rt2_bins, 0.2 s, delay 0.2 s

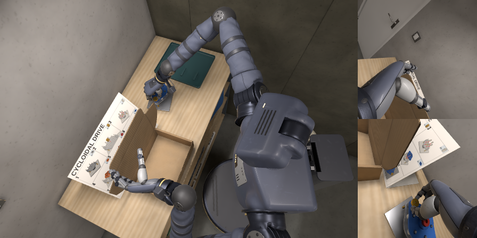R 494 -410 110, 2 0 -100, 93 36 2, 10, tips 15 29 124, 15 63 125, 7 45 63, -10 43 56, -22 41 51. L 491 7 448, 54 -84 -5, -80 -53 27, 96, tips 15 12 123, 21 -106 124, 4 -106 125, -13 -107 122, -28 -104 102. Base. Camera 232 179 1198, 11 -39 -91, -99 -3 -11

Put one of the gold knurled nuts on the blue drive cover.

0 128 128 128 128 128 128 255 127 120 130 126 136 130 128 128 128 128 128 128 128 128 128 128 128 128 128 128 128 0 128 128 128 128 128 128 128 128 128 128 128 128 128 128 128 128 128 128
